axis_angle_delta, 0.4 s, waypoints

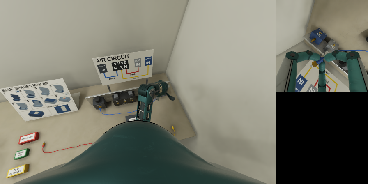R 497 -148 1062, 46 -16 -87, -22 93 -29, 13, tips 0 -16 136, 14 8 133, -11 6 136. Base. Camera 99 -1 1673, 53 0 -85, -1 -100 0

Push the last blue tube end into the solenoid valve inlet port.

position: -3.1 13.3 -7.0; rotation: 0.07 0.54 0.84 18.8; gripper: 0.1; thumb: 0.0 0.4 -0.2; index: -0.1 0.0 -0.1; middle: 0.6 -0.3 -0.4
base: 0.0 0.0 0.0
